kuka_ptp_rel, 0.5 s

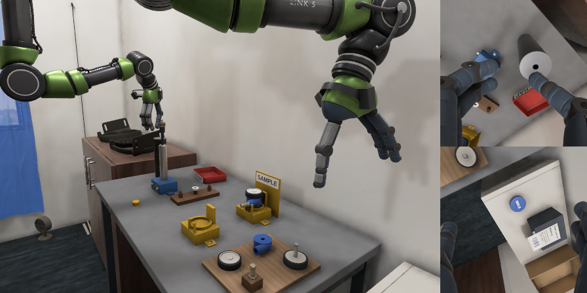R joints 9 48 38 -6 -112 -10, 705 -326 240, 24 -3 -97, 97 1 24, 126, tips 0 -75 146, 12 74 147, -12 74 147. L joints 21 -11 119 -22 -75 -146, 409 385 224, 0 0 -100, 58 82 0, 34, tips 0 26 146, 12 -26 147, -12 -25 147. Torso joints 771. Base. Camera 354 -679 366, 29 93 -21, 96 -29 1

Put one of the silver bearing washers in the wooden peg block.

R: PTP_REL {A1 -0.03, A2 0.31, A3 -0.66, A4 0.01, A5 0.30, A6 0.07}
L: PTP_REL {A1 -13.21, A2 0.88, A3 6.88, A4 -0.46, A5 -9.44, A6 -0.11}
L: GRIP(22.7)
L: SET_thumb({thumb_x 0.0, thumb_y -9.0, thumb_z -1.1})
L: SET_index({index_x 0.0, index_y 7.6, index_z -1.4})
L: SET_middle({middle_x 0.0, middle_y 8.2, middle_z -0.7})
